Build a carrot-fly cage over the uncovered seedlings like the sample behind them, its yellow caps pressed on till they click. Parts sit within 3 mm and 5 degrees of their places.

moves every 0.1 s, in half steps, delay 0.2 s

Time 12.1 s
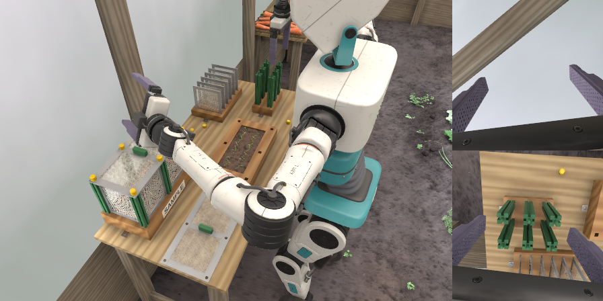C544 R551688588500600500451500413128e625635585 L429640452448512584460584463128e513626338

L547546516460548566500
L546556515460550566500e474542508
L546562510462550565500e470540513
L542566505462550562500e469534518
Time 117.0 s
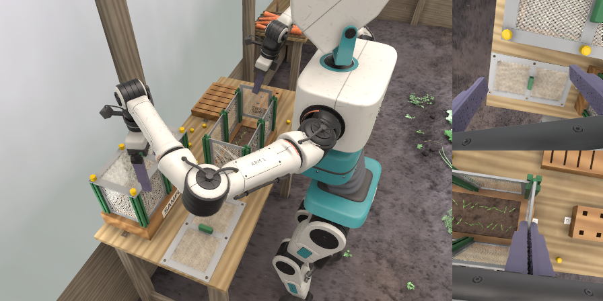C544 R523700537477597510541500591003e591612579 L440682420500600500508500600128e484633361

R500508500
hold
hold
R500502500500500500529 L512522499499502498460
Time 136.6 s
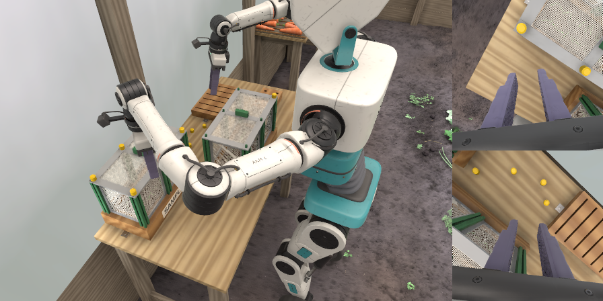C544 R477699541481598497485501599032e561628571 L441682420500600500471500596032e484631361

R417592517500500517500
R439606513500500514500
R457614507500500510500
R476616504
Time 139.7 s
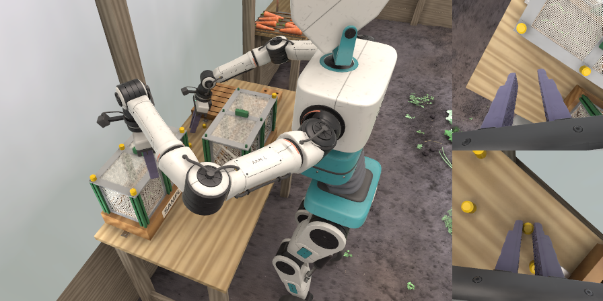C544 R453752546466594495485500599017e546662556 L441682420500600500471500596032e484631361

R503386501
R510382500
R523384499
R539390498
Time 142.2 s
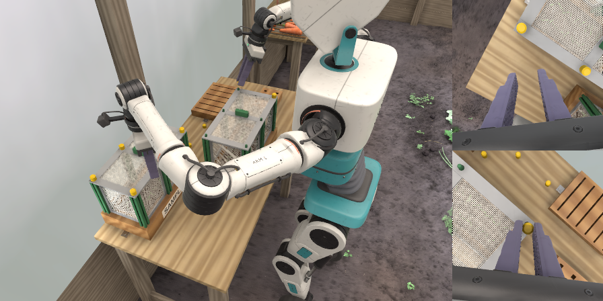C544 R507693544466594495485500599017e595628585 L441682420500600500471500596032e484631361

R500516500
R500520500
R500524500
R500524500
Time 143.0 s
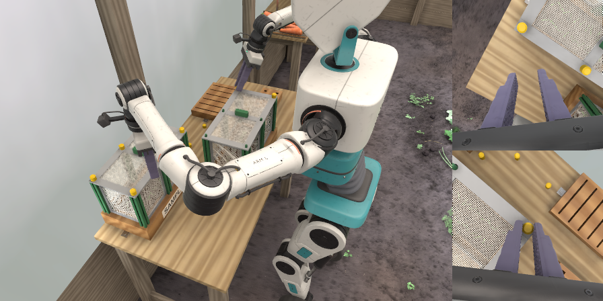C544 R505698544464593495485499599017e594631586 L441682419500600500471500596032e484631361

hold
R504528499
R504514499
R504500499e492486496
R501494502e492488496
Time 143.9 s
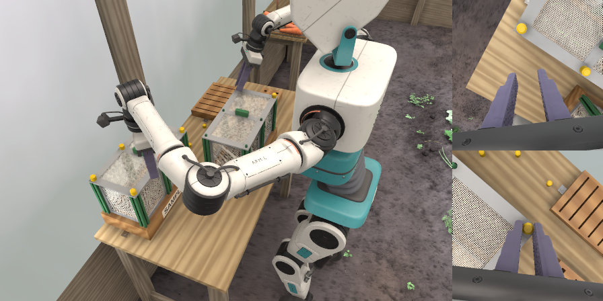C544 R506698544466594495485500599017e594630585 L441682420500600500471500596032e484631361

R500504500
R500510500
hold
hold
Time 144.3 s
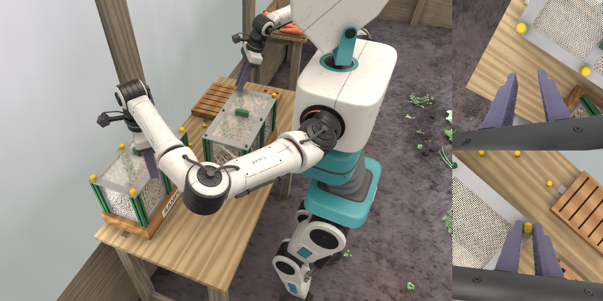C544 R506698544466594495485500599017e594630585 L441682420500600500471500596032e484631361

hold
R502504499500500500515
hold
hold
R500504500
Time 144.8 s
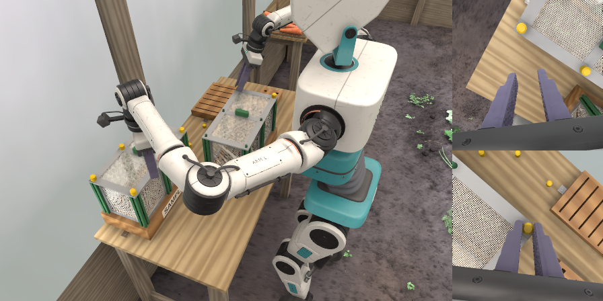C544 R506698544466594495485500599017e594630585 L441682420500600500471500596032e484631361

hold
hold
R502492499
R501468497499498498500
R488450501501486494500
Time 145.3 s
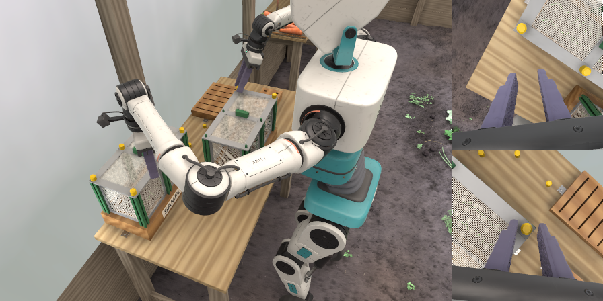C544 R506698544466594495485500599032e594630585 L441682420500600500471500596032e484631361

R472448505504468488500
R458468506506450484500
R451504506508440483500
R448528509510438483500
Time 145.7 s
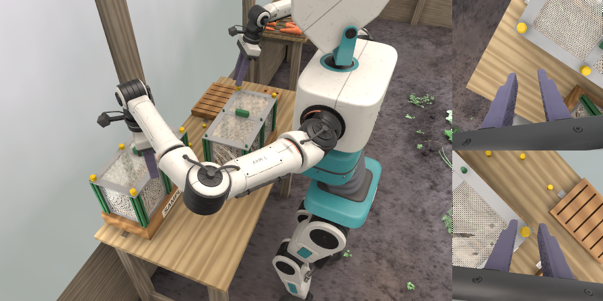C544 R503690544471595492473500596032e590627584 L441682419500600500471500596032e484631361

R447534511513438484500
R447532511514436485500e414506454
R447532514517436489500e418506449
R445538518520438491500
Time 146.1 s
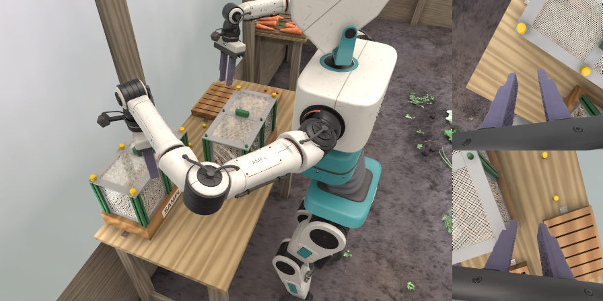C544 R492693546489599489433501574032e571628577 L441682420500600500471500596032e484631361

R442544518522438493500
R442558518521436495500
R442574518522436497500
R446594517519444499500
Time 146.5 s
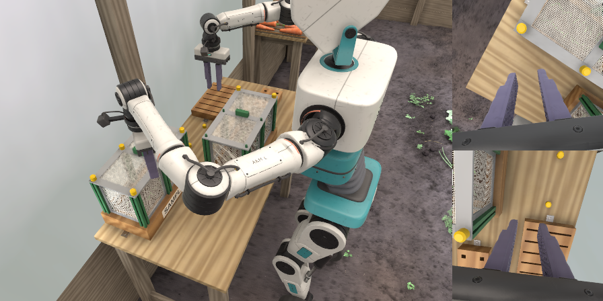C544 R480701549501600500406501534032e553631565 L441682420500600500471500596032e484631361

R454612514516456502500
R467620512512468504500
R481620508508482504500
R491604504505492504500
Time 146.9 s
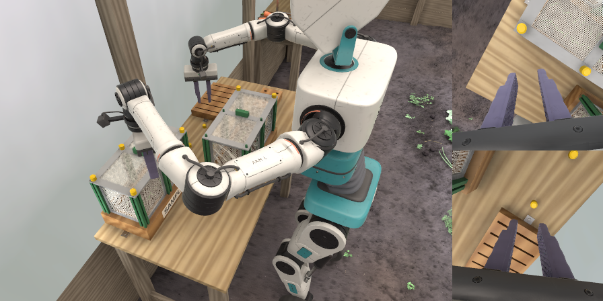C544 R469721552500599513400501493032e542642554 L441682419500600500471500596032e484631361

R497576502
R498544501
R499518503
hold
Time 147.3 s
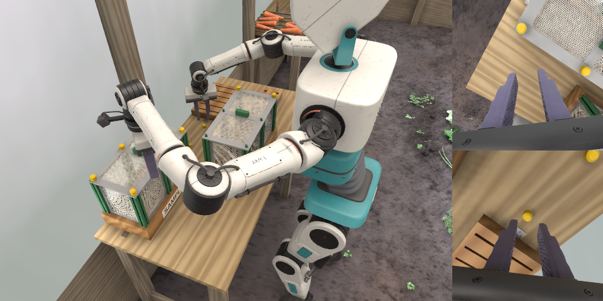C544 R466743553498599517401500485032e539655548 L441682420500600500471500596032e484631361

hold
hold
hold
R500518500
R501536502
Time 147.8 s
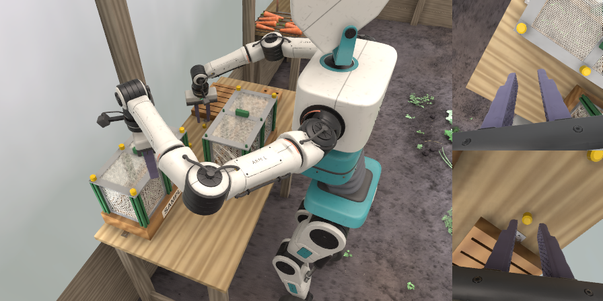C544 R466745553497598517401500485032e540656548 L441682420500600500471500596032e484631361

R502542499
R500536500
R500522500
hold
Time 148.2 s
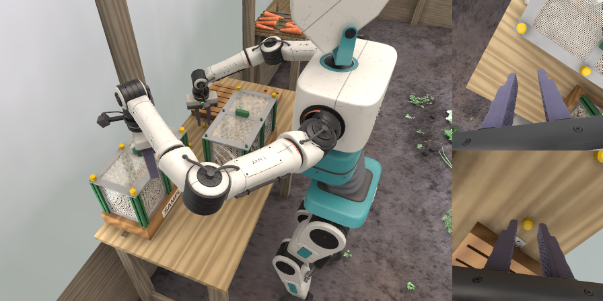C544 R467752553497598517401500485032e539660546 L441682420500600500471500596032e484631361

hold
R500500500
R500500500500500500468
hold
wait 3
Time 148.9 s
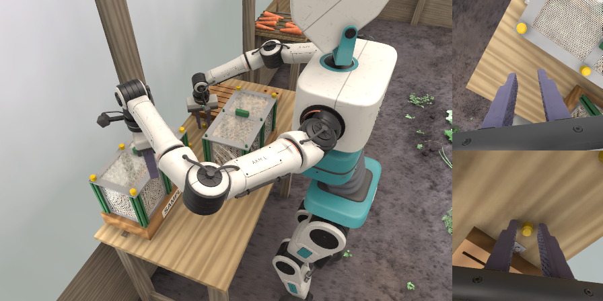C544 R467754553497598517401500485032e539662544 L441682420500600500471500596032e484631361

hold
R500496500
R500476500
R500450500
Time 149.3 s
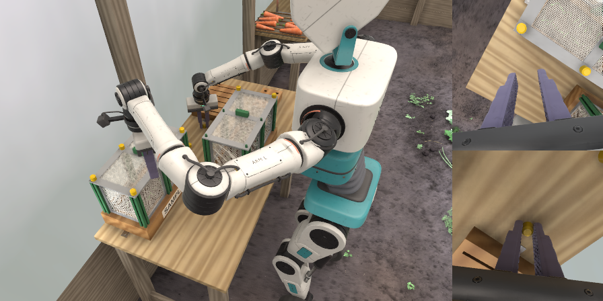C544 R467754553497598517401500485017e539662544 L441682420500600500471500596032e484631361

R500416500
R500390500
R502376499
R503374498
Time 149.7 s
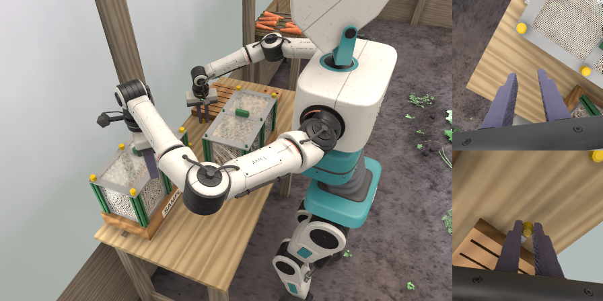C544 R466744553497598518401499485017e540655549 L441682420500600500471500596032e484631361

R510374493
R519376482e520424515
R534386468
R548398453
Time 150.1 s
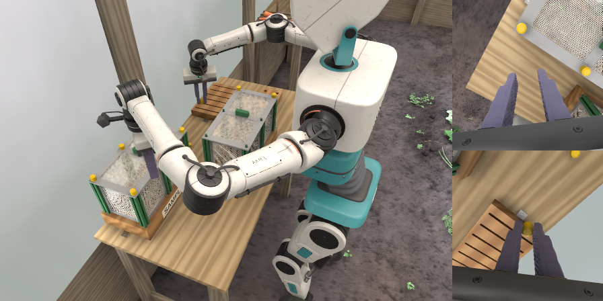C544 R467716553497598517401499485017e543639555 L441682420500600500471500596032e484631361

R564416437
R578436426
R587460417
R588478412
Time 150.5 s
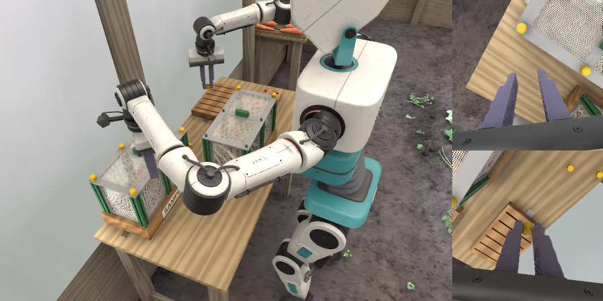C544 R477693543496598518401499484017e549624559 L441682420500600500471500596032e484631361

R591492410e517474503
R593498408e509474496
R593502408e500480490
R592502407e493480483
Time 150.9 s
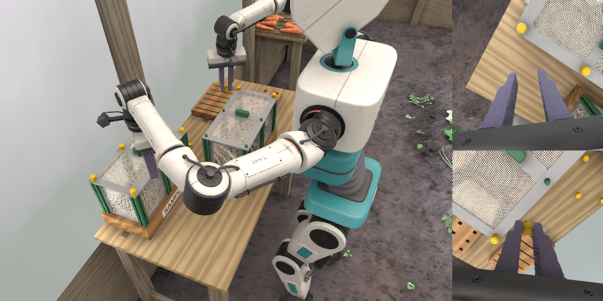C544 R497687524496598518401499484017e555617562 L441682420500600500471500596032e484631361

R588504409e488480475
R582508418e484482470
R557522442
R529532468
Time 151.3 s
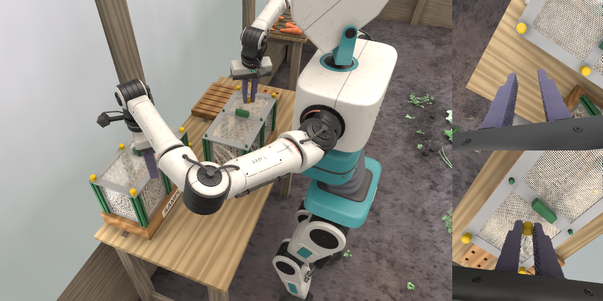C544 R516686505496598518401499485017e555612558 L441682420500600500471500596032e484631361

R510524486
hold
R501502497
hold
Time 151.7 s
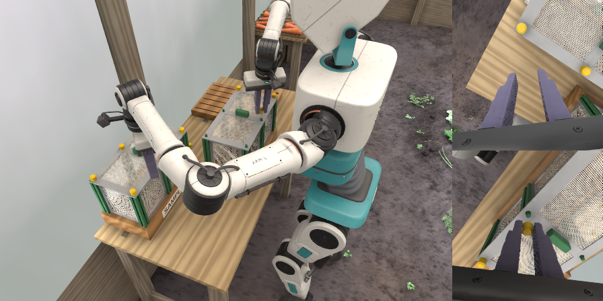C544 R525691497497598518401500485017e551612554 L441682420500600500471500596032e484631361

R500502500
R501508494
R504514488
R502516489
R499516496
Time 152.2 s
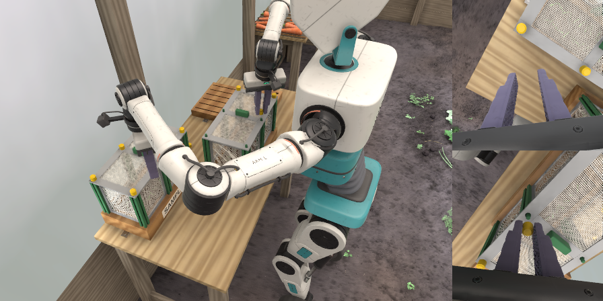C544 R525692496497598517401500485017e551612554 L441682420500600500471500596032e484631361

R500516500
R500516500
R500518500
R500524500
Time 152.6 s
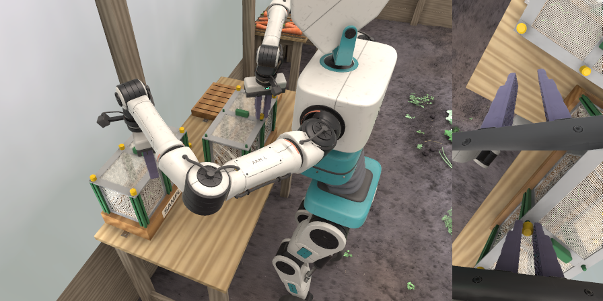C544 R525696494497598517401500485017e549614553 L441682420500600500471500596032e484631361

R500526500
R500534500
R501534502
hold
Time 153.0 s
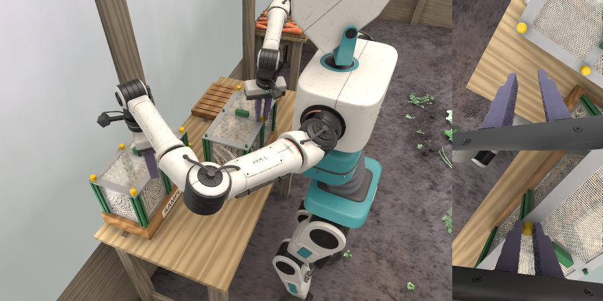C544 R525698494497598518401499485017e548615553 L441682419500600500471500596032e484631361

hold
R501512502
R500498500
R500494500
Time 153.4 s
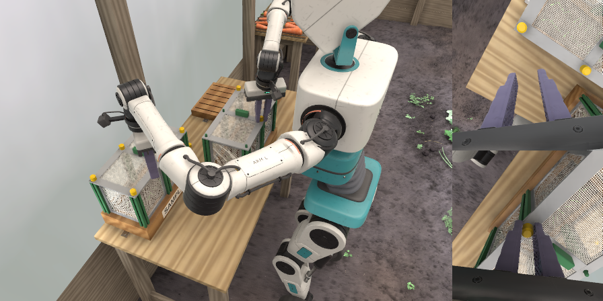C544 R525699494496598518401499485017e548615553 L441682419500600500471500596032e484631361

R500492500
hold
hold
hold
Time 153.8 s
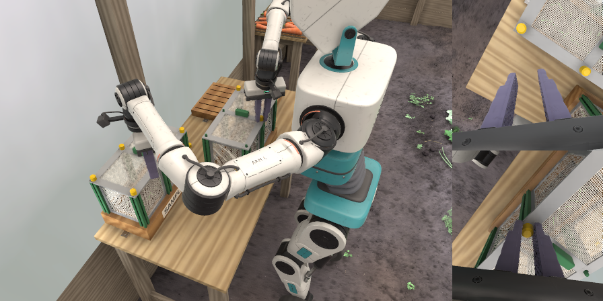C544 R525699495497598517401500485017e548615553 L441682420500600500471500596032e484631361

R502502499
R502506499
hold
R500502500
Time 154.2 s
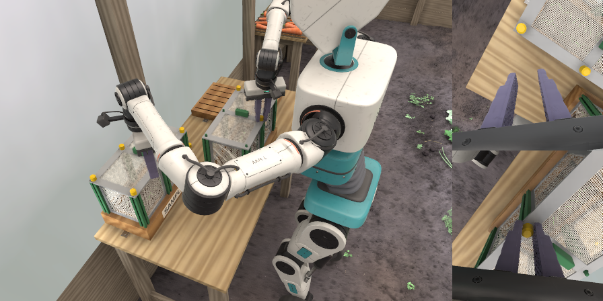C544 R525699495497598517401500485017e548615553 L441682420500600500471500596032e484631361

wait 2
R500502500499500498515 L501476504500498500500
L502454518500494500500
R500502500500500500500 L512450557498482504500
L522462594497468507500
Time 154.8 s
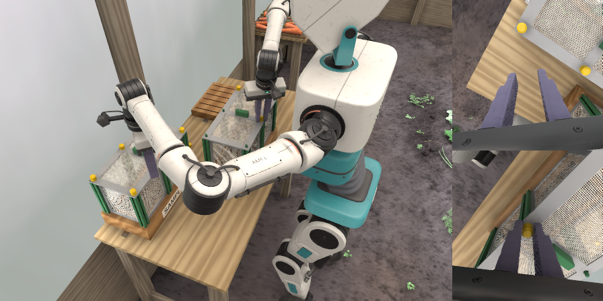C544 R525699495497598517401500485017e548616553 L441680420500600500470500596032e484631361

L528480616497462507500
R500498500 L530496622497458507500e471464589
R501478502 L529504625496456508500e475464602
R501452509 L531508624494456506500e480470613
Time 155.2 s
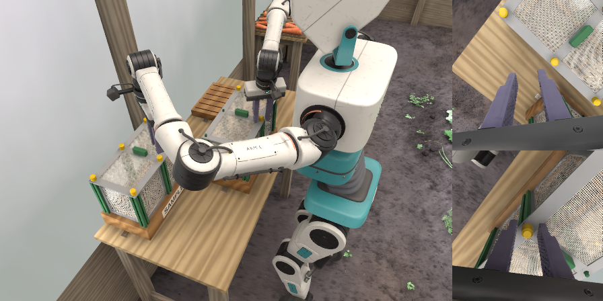C544 R525699494497598517401499485032e548616553 L445672438496600498452500588032e479624374

R505434540497500499500 L531522621496456505500
R509430574496500498500 L530536620496458505500
R515454604494500499500e592500583 L528554614496462505500
R517482621494500499500e603520588 L525574601496464505500
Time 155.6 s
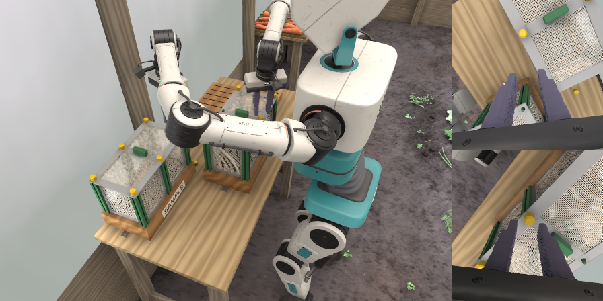C544 R525690498497599516401500485032e553612557 L452674465493599491426501567032e474618399

R519496627494500499500e608534581 L520594583498470504500
R518498630496500498500 L516608566498476504500
R517498629496500498500 L512620547498484501500
R517498629496500498500 L507626532498490501500
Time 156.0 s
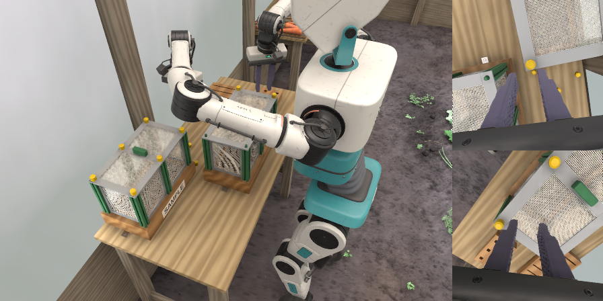C544 R529683523497599511401499485032e576616576 L458689487493599486410501545032e474623423

R517498629496500498500 L502630518501494502500
R515496630494500499500e582532517 L500630507
R515496630494502499500e566524508 L500626500
R515498630496502498500e549522505 L500618500
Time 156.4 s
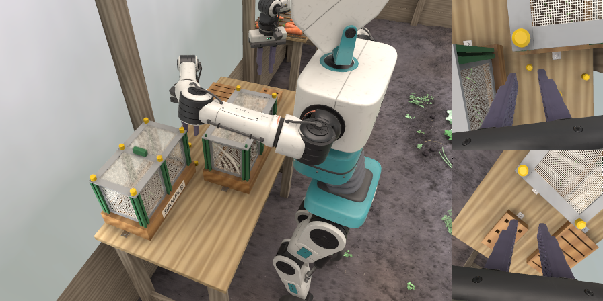C544 R533683551499600506401500484032e598625585 L460717495494598483407501536032e475637434

R516498627497500499500e536516503 L500592500
R515498618497500499500e523512502 L500562500
R512498593499500498500e507502500 L500530500
R506498563
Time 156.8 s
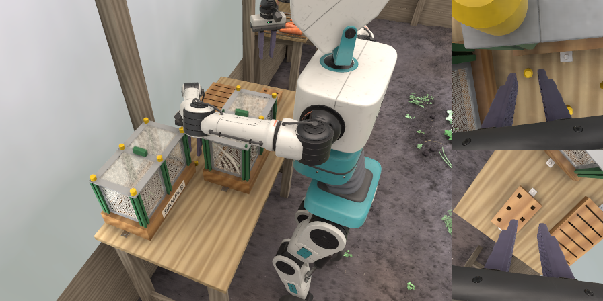C544 R537682579499600501401499485032e610630586 L460742495494598483407500536032e476650437

R500498532502500499500
hold
R498500501
hold
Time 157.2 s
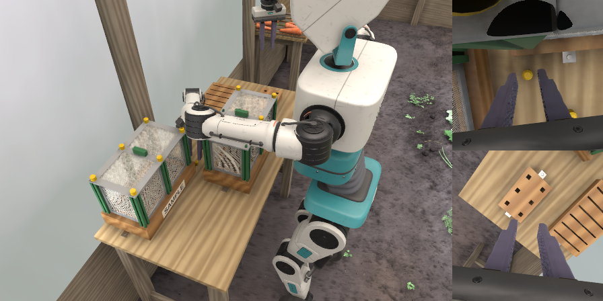C544 R539682594500600499401500485032e612631586 L460746495494598484407500536032e477652437

hold
hold
L499520498
L501538497
L502544499
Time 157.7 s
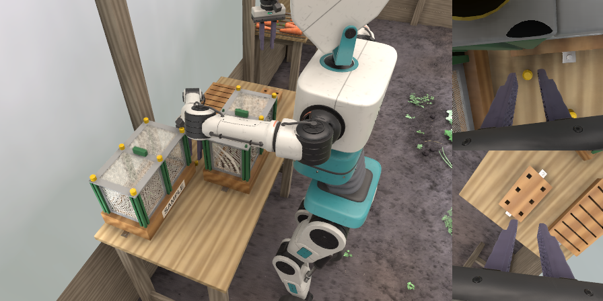C544 R539682594500600500401500485032e611631586 L460746495494598484407500536032e477652437

L501536502
L502522499
L500506500500500500500
hold
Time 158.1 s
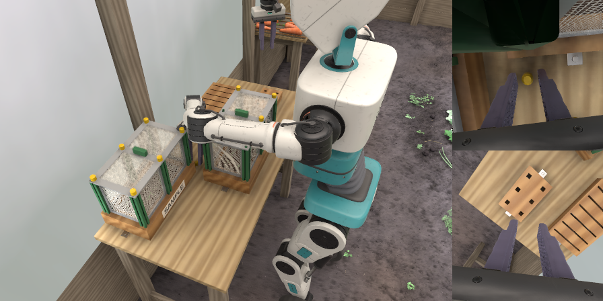C544 R539682594500600500401500485032e611631586 L460754495494598484407500536032e478657439

hold
L500500500500500500468
hold
L500500500
hold
